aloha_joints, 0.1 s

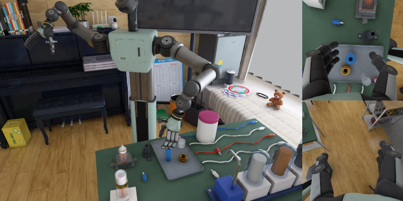R joints 69 123 -22 131 -77 24 -167, 360 -491 544, 68 -6 -73, 18 -95 24, 126, tips 0 -75 145, 23 74 147, 0 74 147, -23 74 147. L joints 54 61 -56 95 -72 -4 145, 562 310 146, 22 -35 -91, -87 -50 -2, 79, tips 0 53 145, 23 -44 147, 0 -44 147, -23 -43 147. Torso joints 922. Base. Camera 1361 438 838, -85 -21 -48, -23 97 -1
[0.944, 1.071, -0.975, 1.656, -1.258, -0.062, 2.529, 0.63, 0.000, 0.053, 0.145, 0.023, -0.044, 0.147, 0.000, -0.044, 0.147, -0.023, -0.043, 0.147, 1.205, 2.147, -0.382, 2.289, -1.348, 0.420, -2.921, 1.00, 0.000, -0.075, 0.145, 0.023, 0.074, 0.147, 0.000, 0.074, 0.147, -0.023, 0.074, 0.147, 0.922, 0.000, 0.000, 0.000]

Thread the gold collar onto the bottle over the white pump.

[1.066, 1.063, -1.119, 1.579, -1.358, -0.101, 2.532, 0.54, 0.000, 0.043, 0.145, 0.023, -0.041, 0.147, 0.000, -0.041, 0.147, -0.023, -0.040, 0.147, 1.201, 2.146, -0.379, 2.286, -1.349, 0.421, -2.922, 1.00, 0.000, -0.075, 0.145, 0.023, 0.074, 0.147, 0.000, 0.074, 0.147, -0.023, 0.074, 0.147, 0.921, 0.000, 0.000, 0.000]
